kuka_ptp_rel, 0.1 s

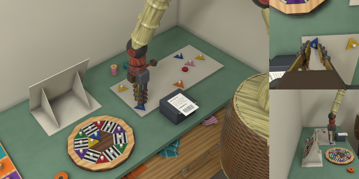R joints -5 32 38 87 0 22 -67, 576 48 63, 0 0 -100, 95 -30 0, 24. Torso joints 369. Camera -24 866 1066, 44 -58 -68, -82 -57 -5

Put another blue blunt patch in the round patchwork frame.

PTP_REL {A1 0.05, A2 0.26, A3 0.02, A4 -0.20, A5 0.02, A6 -0.08, A7 -0.07}
